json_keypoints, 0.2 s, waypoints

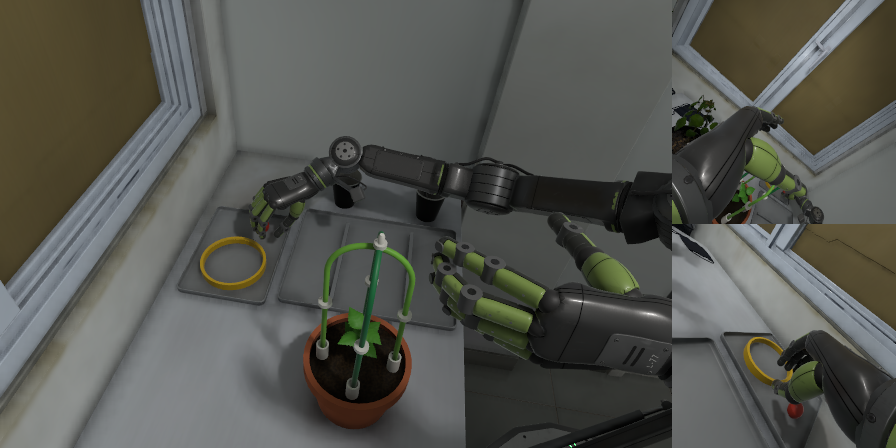R 661 -500 64, 41 13 -90, 86 30 43, 22, tips 15 28 124, 21 65 125, 4 65 125, -12 66 122, -28 68 109. L 472 -35 497, 25 -96 -10, -97 -25 -5, 96, tips 15 12 123, 21 -106 124, 4 -106 125, -13 -107 122, -28 -104 102. Base. Camera 668 222 781, -14 -71 -69, -99 15 4
{"right": {"points": [612.7, -516.1, 172.5, 643.4, -506.6, 55.0, 679.3, -494.2, 72.9], "thumb": [14.7, 28.2, 124.2], "index": [21.0, 65.2, 125.1], "middle": [3.9, 65.2, 125.2], "ring": [-12.5, 66.2, 121.6], "little": [-27.5, 68.3, 109.4]}, "left": {"points": [440.9, 80.6, 509.2, 415.4, -49.4, 494.1, 527.6, -20.3, 500.0], "thumb": [15.0, 12.0, 123.1], "index": [21.1, -105.6, 124.2], "middle": [4.0, -106.2, 125.3], "ring": [-12.6, -106.9, 121.5], "little": [-28.2, -104.4, 102.2]}, "base": [0.0, 0.0, 0.000]}

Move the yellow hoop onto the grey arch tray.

{"right": {"points": [612.9, -520.2, 170.0, 643.3, -510.2, 52.4, 679.7, -497.8, 70.6], "thumb": [14.5, 28.0, 124.3], "index": [20.9, 65.3, 125.1], "middle": [3.2, 65.1, 125.2], "ring": [-12.5, 66.6, 121.7], "little": [-27.5, 68.2, 109.4]}, "left": {"points": [441.1, 74.6, 509.1, 415.5, -55.3, 493.8, 527.7, -26.3, 499.9]}, "base": [0.1, -0.6, -0.001]}
